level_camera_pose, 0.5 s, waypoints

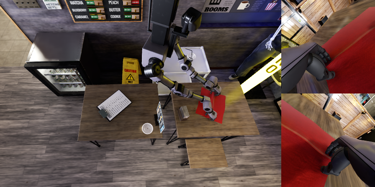R 736 1446 468, 0 100 0, 92 0 -38, 41, tips 15 14 124, 23 70 125, 5 71 125, -12 64 122, -33 70 109. L 837 1445 720, 0 100 0, -91 1 41, 36, tips 15 -18 124, 22 -69 125, 5 -70 125, -13 -67 122, -34 -73 110. Base. Camera 2200, 1 90 45, 100 -2 0
R684861367500600500592500462041t500500500i500500500m500500500r500500500l500500500 L709861430500600500409501541036t500500500i500500500m500500500r500500500l500500500 B500500500

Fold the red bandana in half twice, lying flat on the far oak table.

R683863367500600500592500462022t501511500i499491501m500491501r501489500l502490500 L708863431500600500409500541018t500490500i499510500m500510500r500510500l502509500
